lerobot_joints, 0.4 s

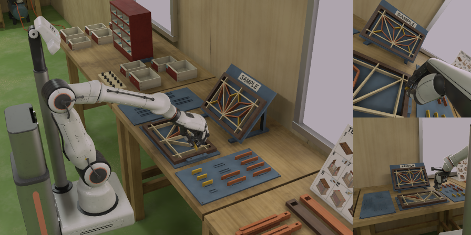R joints -7 -20 136 -23 26 20, 518 58 69, 10 5 -99, 99 -10 10, 0, tips 21 56 176, 33 77 178, 9 78 177, -14 60 80, -31 59 72. Torso joints 329. Base. Camera -160 -1535 1233, 30 80 -51, 93 -36 -2
{"j1.pos": -7.2, "j2.pos": -20.4, "j3.pos": 136.1, "j4.pos": -22.6, "j5.pos": 26.3, "j6.pos": 19.8, "grip.pos": 0, "thumb_x.pos": 21.1, "thumb_y.pos": 56.4, "thumb_z.pos": 175.9, "index_x.pos": 33.3, "index_y.pos": 76.9, "index_z.pos": 178.1, "middle_x.pos": 8.7, "middle_y.pos": 78.1, "middle_z.pos": 177.0, "ring_x.pos": -13.9, "ring_y.pos": 59.9, "ring_z.pos": 79.6, "little_x.pos": -31.1, "little_y.pos": 59.2, "little_z.pos": 72.3, "t1.pos": 329.4, "forward.pos": 0.0, "left.pos": 0.0, "turn_left.pos": 0.0}

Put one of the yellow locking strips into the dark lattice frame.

{"j1.pos": -6.6, "j2.pos": -16.8, "j3.pos": 133.7, "j4.pos": 14.3, "j5.pos": 25.1, "j6.pos": -25.3, "grip.pos": 0, "thumb_x.pos": 25.2, "thumb_y.pos": 84.3, "thumb_z.pos": 164.7, "index_x.pos": 30.0, "index_y.pos": 61.6, "index_z.pos": 172.0, "middle_x.pos": 7.8, "middle_y.pos": 65.2, "middle_z.pos": 170.7, "ring_x.pos": -14.0, "ring_y.pos": 60.4, "ring_z.pos": 79.1, "little_x.pos": -30.6, "little_y.pos": 59.1, "little_z.pos": 72.2, "t1.pos": 329.4, "forward.pos": 0.0, "left.pos": 0.0, "turn_left.pos": 0.0}
